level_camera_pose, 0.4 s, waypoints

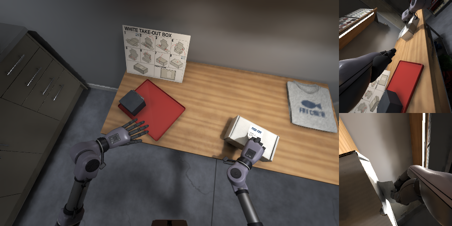R 453 695 107, 75 54 37, 13 -68 72, 0, tips 15 43 123, 21 55 124, 5 51 124, -12 43 56, -28 40 51. L -198 664 139, 14 89 43, -91 29 -30, 29, tips 56 -104 74, 30 -143 97, 5 -153 102, -20 -144 97, -44 -122 85. Base. Head 0 69. Camera 808, 0 93 36, 100 0 0
R613674277575554537513432572000t500500500i500500500m500500500r500500500l500500500 L450666285514589543409529470029t500500500i500500500m500500500r500500500l500500500 B500500500 E500500

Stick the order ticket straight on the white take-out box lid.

R614674278566571523522453585000t500498500i500501500m500501500l501499502 Lm500501500r500500501l500501500 B501500500 E501500
